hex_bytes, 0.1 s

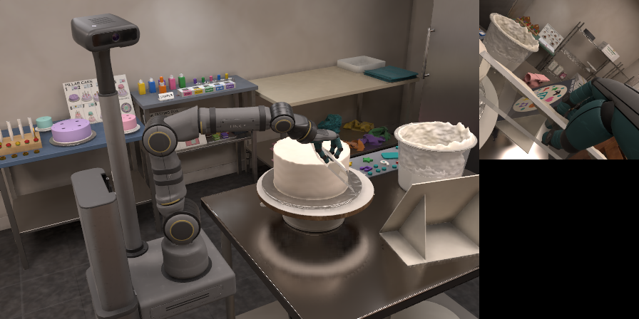R 234 547 1177, 26 95 16, 93 -29 23, 0, tips 10 26 105, 18 38 100, 3 40 101. Base. Camera 895, -2 42 91, 100 4 0

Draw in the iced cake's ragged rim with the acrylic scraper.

8978317AF7D47E674EFFF800800800800800800800800800800800800
